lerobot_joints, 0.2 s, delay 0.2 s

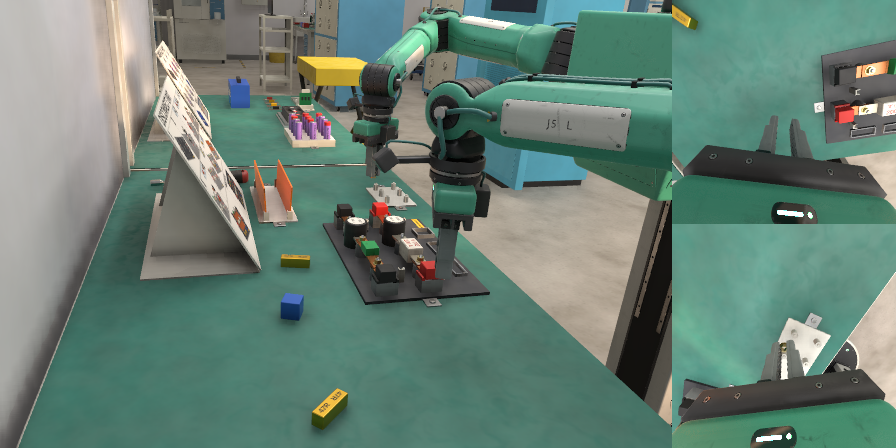R joints 104 67 -117 119 -92 75 -72, 483 -344 858, 0 0 -100, -83 -55 0, 9. L joints 93 50 -96 108 90 -86 -144, 560 244 905, 0 0 -100, -36 -93 0, 18. Torso joints 571. Base. Camera 863 861 1229, -22 -90 -38, -97 22 4
{"right_j1.pos": 104.2, "right_j2.pos": 66.6, "right_j3.pos": -117.2, "right_j4.pos": 119.3, "right_j5.pos": -92.3, "right_j6.pos": 74.9, "right_j7.pos": -71.9, "right_grip.pos": 8, "left_j1.pos": 92.6, "left_j2.pos": 50.1, "left_j3.pos": -95.7, "left_j4.pos": 107.7, "left_j5.pos": 90.2, "left_j6.pos": -86.0, "left_j7.pos": -143.6, "left_grip.pos": 17, "t1.pos": 570.6, "forward.pos": 0.0, "left.pos": 0.0, "turn_left.pos": 0.0}

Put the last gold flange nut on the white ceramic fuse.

{"right_j1.pos": 103.0, "right_j2.pos": 52.2, "right_j3.pos": -113.7, "right_j4.pos": 119.0, "right_j5.pos": -89.5, "right_j6.pos": 74.3, "right_j7.pos": -91.3, "right_grip.pos": 0, "left_j1.pos": 92.5, "left_j2.pos": 50.2, "left_j3.pos": -95.8, "left_j4.pos": 107.7, "left_j5.pos": 90.1, "left_j6.pos": -85.9, "left_j7.pos": -143.6, "left_grip.pos": 17, "t1.pos": 572.0, "forward.pos": 0.1, "left.pos": 0.0, "turn_left.pos": 0.0}
